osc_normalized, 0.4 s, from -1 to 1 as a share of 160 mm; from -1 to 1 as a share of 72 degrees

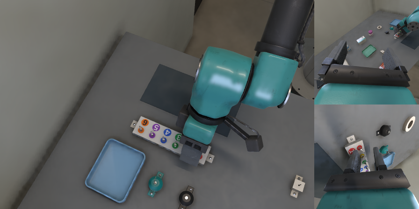R 850 80 42, 44 27 -86, 73 45 52, 36. L 560 336 293, 97 -7 -25, -17 -89 -42, 94. Camera 968 187 656, -17 -35 -92, -83 55 -6

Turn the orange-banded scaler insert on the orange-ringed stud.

[0.312, -0.505, -0.004, 0.000, 0.000, 0.001, 0.24, -0.003, 0.005, 0.000, 0.000, 0.000, 0.001, -1.00]
